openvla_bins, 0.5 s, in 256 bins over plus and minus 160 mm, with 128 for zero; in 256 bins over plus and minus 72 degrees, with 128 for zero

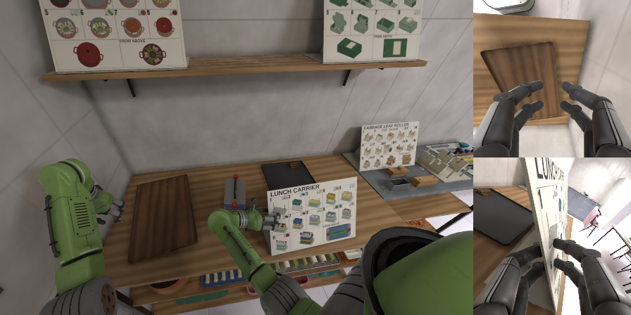R 166 255 745, 90 10 42, 39 20 -90, 0, tips 19 -5 146, 18 8 145, -18 8 146, -18 -5 146. L -456 213 637, -8 66 75, -98 6 -17, 27, tips 18 21 147, 18 -21 147, -18 -22 147, -18 22 147. Base. Camera 1684, 0 -76 -65

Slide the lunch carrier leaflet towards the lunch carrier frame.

128 128 128 128 128 128 15 128 108 135 128 151 136 128 153 138 128 104 138 128 128 128 128 128 128 55 128 128 128 128 128 128 128 128 128 128 128 128 128 128 128
